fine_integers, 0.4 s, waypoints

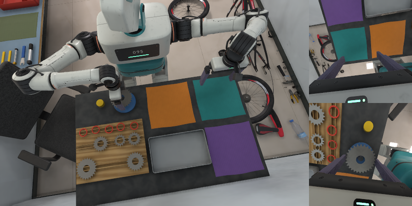R 293 -127 89, 0 0 -100, -100 -1 0, 117. L 329 339 218, 0 0 -100, 0 -100 0, 128. Base. Camera 635 23 939, -32 2 -95, 15 99 -3
29302,-12663,8914,22292,-22071,38,11657,32932,33936,21756,31408,13,-7,12800,0,0,0

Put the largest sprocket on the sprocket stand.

29211,-12632,8414,22284,-22071,-12,10800,32925,33930,21760,31408,13,-2,12800,-6,1,0
